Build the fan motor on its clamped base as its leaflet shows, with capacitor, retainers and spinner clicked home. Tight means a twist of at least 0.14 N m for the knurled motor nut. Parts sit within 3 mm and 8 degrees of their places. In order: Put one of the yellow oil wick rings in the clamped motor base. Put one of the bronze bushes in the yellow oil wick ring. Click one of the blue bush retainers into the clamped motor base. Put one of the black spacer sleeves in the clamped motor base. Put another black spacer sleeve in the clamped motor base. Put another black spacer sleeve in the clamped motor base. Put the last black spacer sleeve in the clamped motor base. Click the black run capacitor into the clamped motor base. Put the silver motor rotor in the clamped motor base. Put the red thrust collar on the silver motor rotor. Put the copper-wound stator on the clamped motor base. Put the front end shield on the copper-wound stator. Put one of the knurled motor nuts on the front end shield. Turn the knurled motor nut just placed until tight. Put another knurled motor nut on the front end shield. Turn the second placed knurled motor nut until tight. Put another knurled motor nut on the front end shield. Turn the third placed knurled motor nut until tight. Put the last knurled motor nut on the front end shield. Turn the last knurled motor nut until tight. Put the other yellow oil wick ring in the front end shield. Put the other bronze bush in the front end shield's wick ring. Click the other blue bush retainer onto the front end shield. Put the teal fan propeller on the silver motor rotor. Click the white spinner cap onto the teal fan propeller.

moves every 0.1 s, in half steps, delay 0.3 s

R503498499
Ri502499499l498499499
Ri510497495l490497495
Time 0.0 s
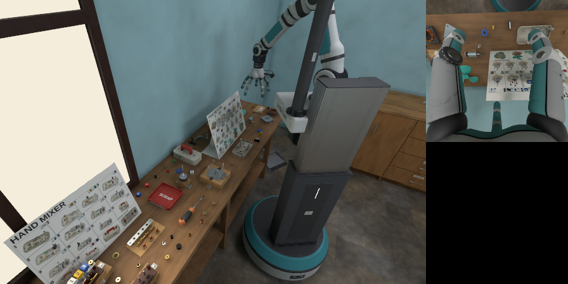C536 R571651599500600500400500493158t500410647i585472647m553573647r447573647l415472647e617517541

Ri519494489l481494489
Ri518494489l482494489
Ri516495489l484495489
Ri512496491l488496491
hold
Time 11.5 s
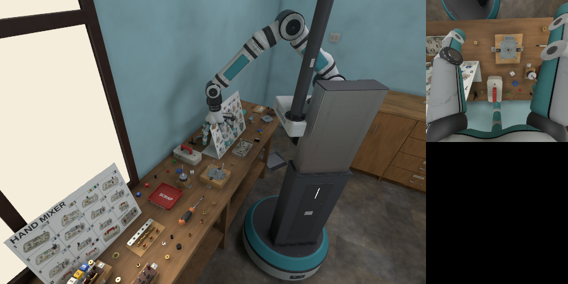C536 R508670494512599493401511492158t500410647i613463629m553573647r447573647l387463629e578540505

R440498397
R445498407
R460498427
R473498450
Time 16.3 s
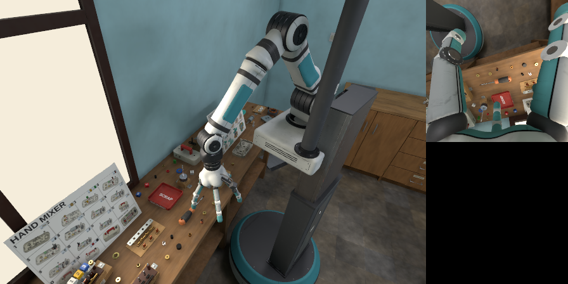C536 R507670390510599490402511516158t500410647i613463629m553573647r447573647l387463629e557532440

B489518544
B491515536
B494511527
B497507517
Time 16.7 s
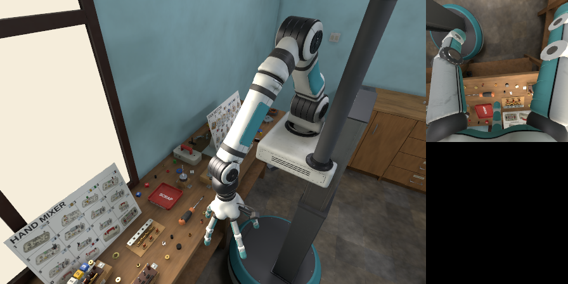C536 R518670361512599492401511499158t500410647i613463629m553573647r447573647l387463629e559532418

hold
hold
hold
hold
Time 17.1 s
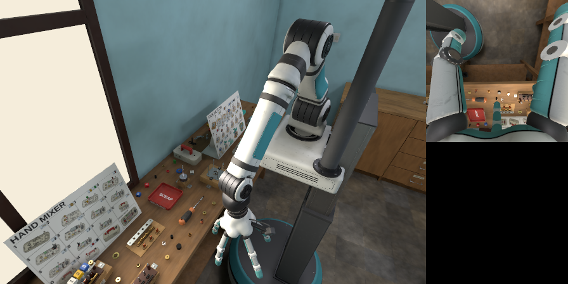C536 R524670349512599493401511491158t500410647i613463629m553573647r447573647l387463629e561532408

hold
R483498511
R461498527
R438498540
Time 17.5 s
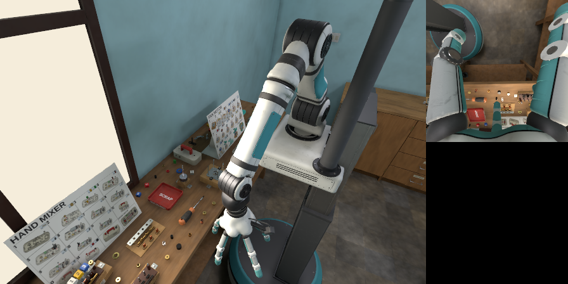C536 R524670350512599493401511492158t500410647i613463629m553573647r447573647l387463629e561532407

R419498550
R406500557
R401500561
R396498563
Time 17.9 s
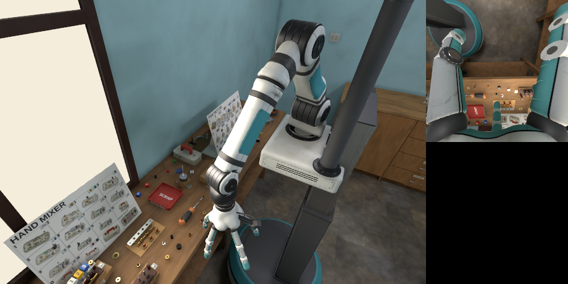C536 R513670356512599493401512492158t500410647i613463629m553573647r447573647l387463629e557533410

R396498563
R398498562
R398498562
R398498562
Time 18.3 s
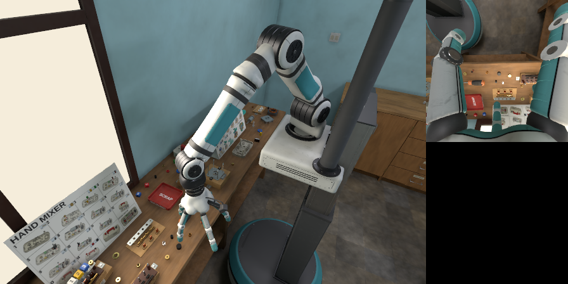C536 R490670370513599493401512491158t500410647i613463629m553573647r447573647l387463629e547537415

R401498561
R408498557
R417498552
R435498541
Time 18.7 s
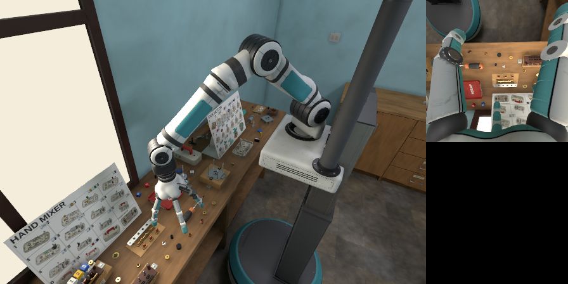C536 R467670383513599493401512491158t500410647i613463629m553573647r447573647l387463629e535545421

R456498529
R480498514
R497498503
hold
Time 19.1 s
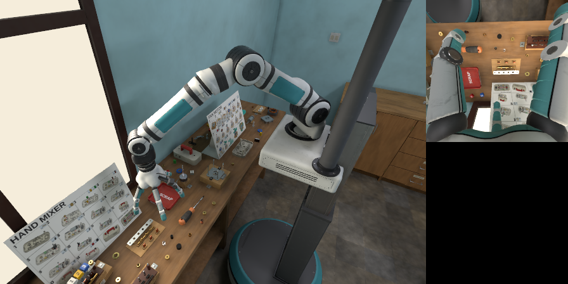C536 R450670394513599493401512491158t500410647i613463629m553573647r447573647l387463629e526554426

hold
hold
hold
R504496499
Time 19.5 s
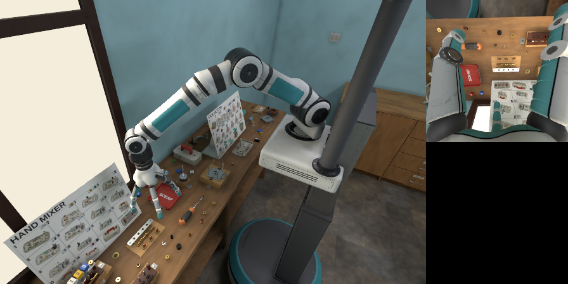C536 R448670395512599493401512492158t500410647i613463629m553573647r447573647l387463629e524556426

R506496500
hold
R504498499
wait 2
R500498483
R495498465
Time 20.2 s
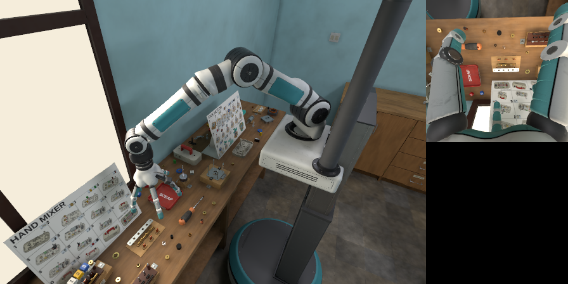C536 R448670395512599493401512492158t500410647i613463629m553573647r447573647l387463629e525555426

R496498473
hold
R504496501
hold
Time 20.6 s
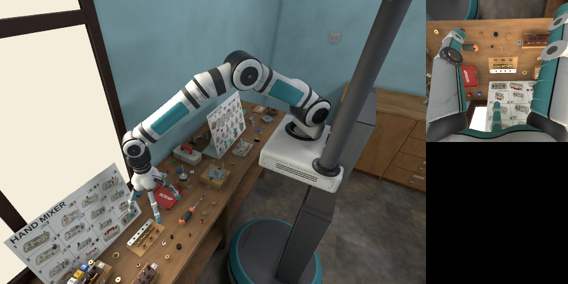C536 R447670390512599493401512492158t500410647i613463629m553573647r447573647l387463629e524557424

hold
B500505500
B500513500
B500522500
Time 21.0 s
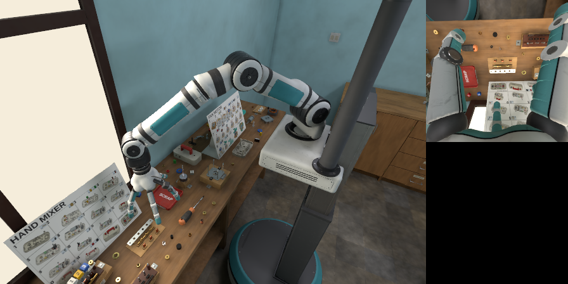C536 R447670390512599493401512492158t500410647i613463629m553573647r447573647l387463629e524558424

B501531500
B501538500
B501544499
B501548499
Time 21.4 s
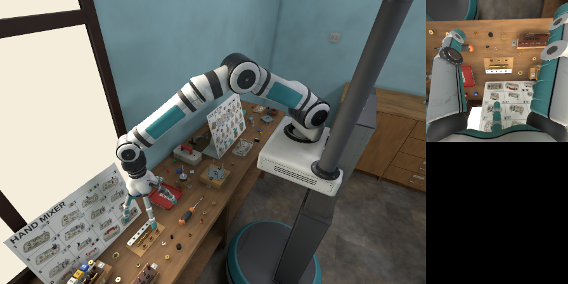C536 R444670384512599493401511492158t500410647i613463629m553573647r447573647l387463629e521558419

B501551500
B501551500
B501550499
B501548499
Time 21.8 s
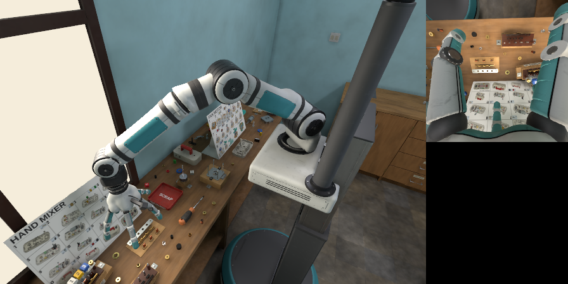C536 R433670367512599493401512492158t500410647i613463629m553573647r447573647l387463629e511558403

B501545500
B500539500
B500531500
B500523500
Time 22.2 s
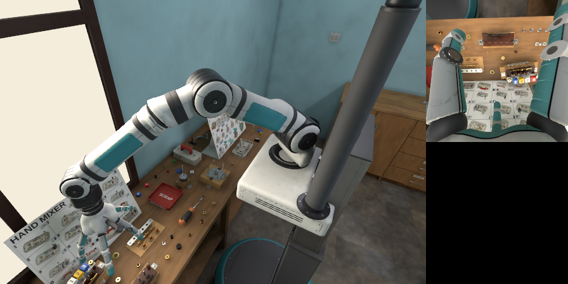C536 R421670348512599493401512492158t500410647i613463629m553573647r447573647l387463629e499558385

B501515500
hold
hold
hold
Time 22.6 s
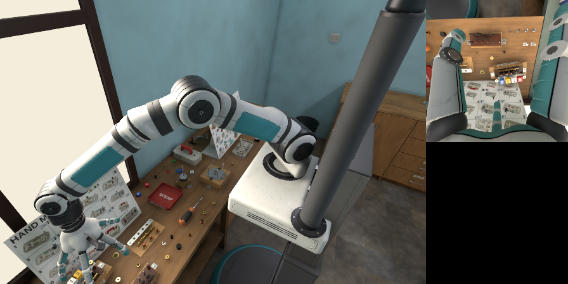C536 R414670337512599493401512492158t500410647i613463629m553573647r447573647l387463629e492557372

hold
hold
hold
hold
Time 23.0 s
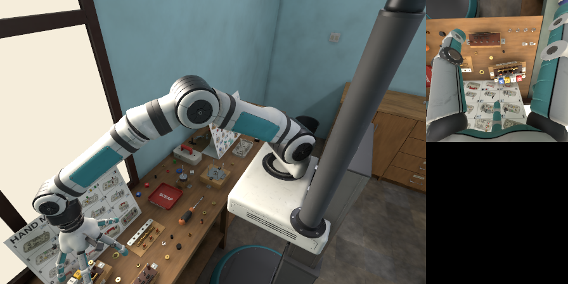C536 R414669337512599493401511492158t500410647i613463629m553573647r447573647l387463629e491557371

hold
R504498501
R504506501e499514497
R502520501e499528497
R502536501e497542497
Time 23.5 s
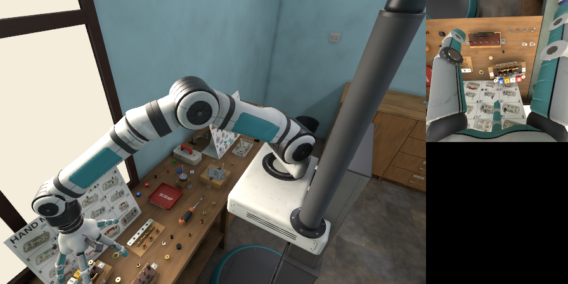C536 R414670337512599493401512492158t500410647i613463629m553573647r447573647l387463629e491558371

R504546501e497548497
R504550501e497552497
R502544501e497550497
R502540501e499546497
